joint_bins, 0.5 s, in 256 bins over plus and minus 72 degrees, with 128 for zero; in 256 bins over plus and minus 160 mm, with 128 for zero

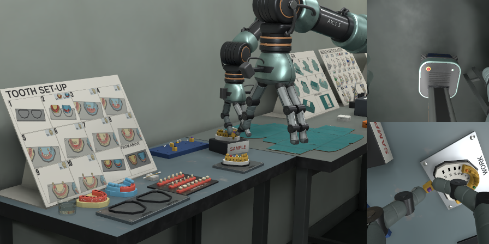R joints -43 49 111 38 -62 -67, 211 -416 917, 0 0 -100, 10 100 0, 52, tips 0 -11 144, 12 13 145, -12 102 129. L joints 31 -12 73 -11 -105 94, 572 144 1061, 0 0 -100, 0 -100 0, 126, tips 0 75 145, 12 -74 147, -12 -74 147. Torso joints 945. Base. Camera 1363 995 1293, -56 -81 -19, -83 56 2

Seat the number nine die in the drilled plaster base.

134 104 130 111 116 36 101 128 128 128 128 128 128 128 128 128 128 128 128 128 128 128 255 128 128 128 128 128 128 128 128 128 128 128 128 128
